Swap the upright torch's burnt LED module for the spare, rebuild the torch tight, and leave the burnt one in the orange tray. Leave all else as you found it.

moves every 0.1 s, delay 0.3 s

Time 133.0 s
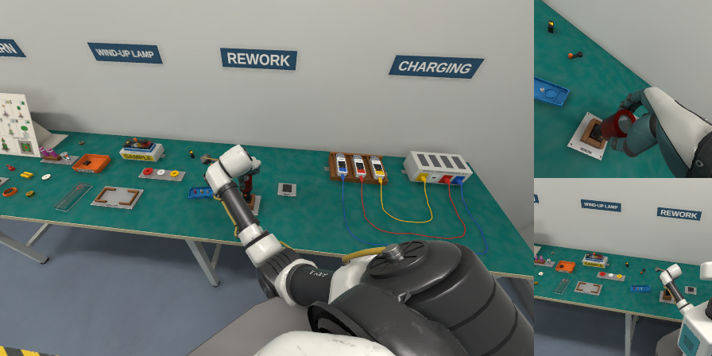C547 R480650386499600500526500596042t515515624i525572626m506573625r490542557l479540552e506623292 E466547

R500499498500556500500t503535491i497482495m500481494
R501498497500549500500t501517497i498491498m500491497
R500498497500538500500t500499500i500501500m499500500r500499500l500499501
R500498497500524499500t500498500i500502500m500502500
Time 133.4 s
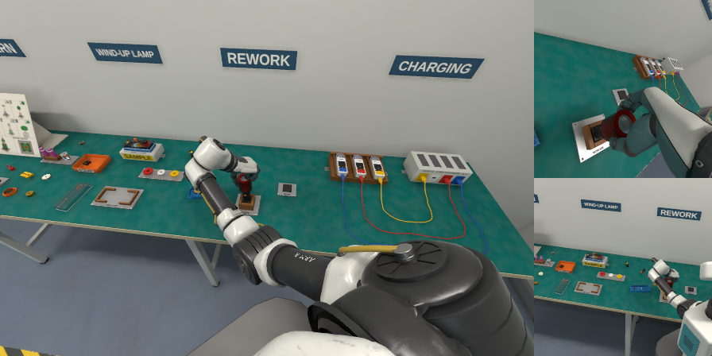C547 R480650386500600500586500550042t515515624i525572626m506573625r490543556l478541551e494612302 E466547

R500498498t500496500i500504500m500504500
R500498498500503500500t500491500i500512500m500511500r500499502l501500502
Rt500494500i499513500m500510500r500499506l501498503
Rt500498500i499507500m500505500l501499505
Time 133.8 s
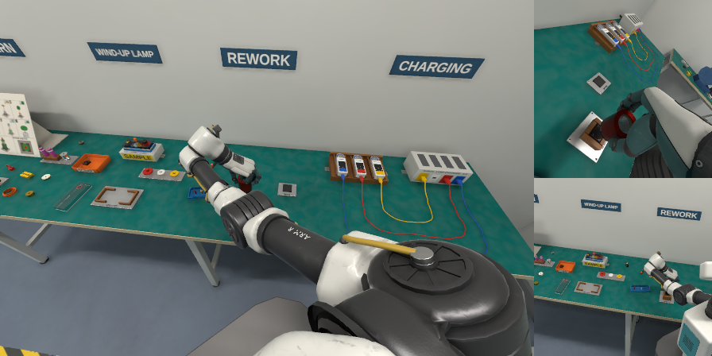C548 R480650385500600500600500500046t515513625i525574626m505575626r490542556l478541551e489597313 E466547

Rt500502500i499500500l500499503
R500499499500498500500r500500502l500500502
R500499499500489500500t500502500m501500500r500500502l501500502
R500499499500478500500r500500502l501500502
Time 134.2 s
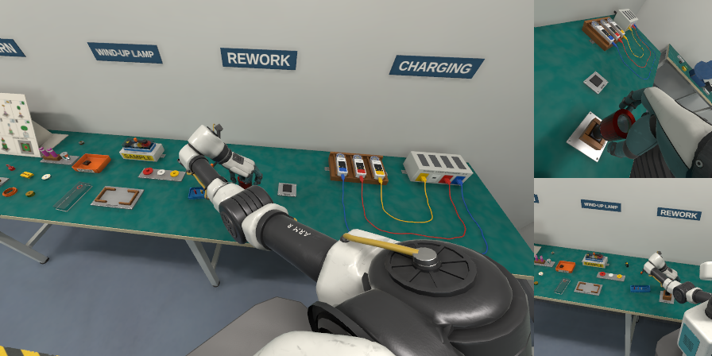C548 R480650385500600500600500497064t515507625i524586626m506585626r490541561l478539555e489596314 E466547

R499498499500463500500r500500502
R499498499500452500500r500500502l500500502
R500498498501445500500
R500498499501443500500
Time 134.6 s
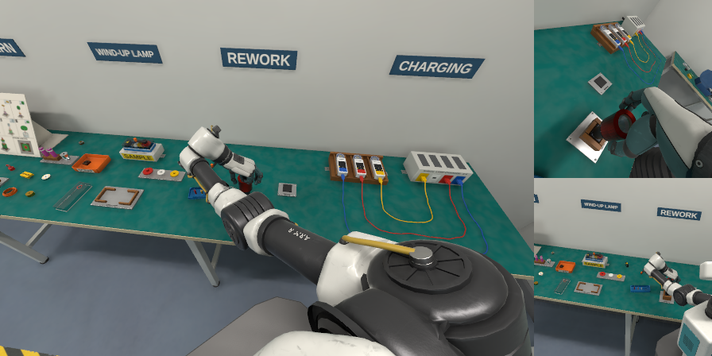C548 R480650385500600499600500510061t515509625i524585626m506584626r490541564l479539558e490601310 E466547

R500498499500442500500
R499498500500442500500r500499500
R499498499500442500500
R499498499501441500500
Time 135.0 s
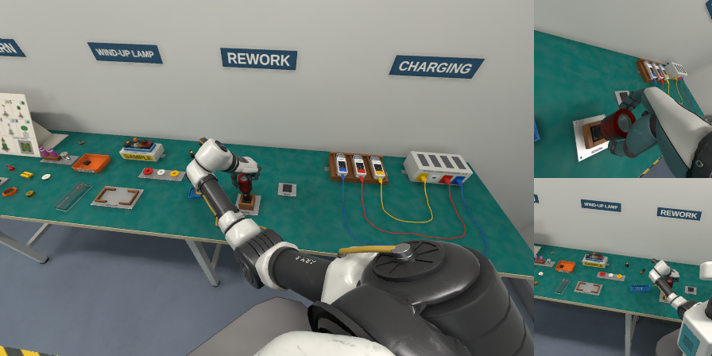C547 R480650385500600500570500571060t515509625i524585626m507584626r490541566l479539560e498617297 E466547

R499498499501441500500
R499499499500441500500
R499498498499442500500
R499499498499441500500
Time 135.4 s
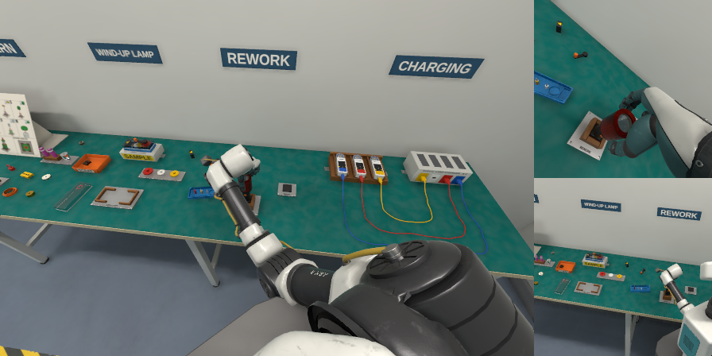C547 R479650386500600500501500600060t515509625i524585626m507584626r490540566l479539560e510625291 E466547

R499498498499442501500
R499498498499441501500
R499497498499441501500
R500498498499443500500t500504500i500496500m500495500
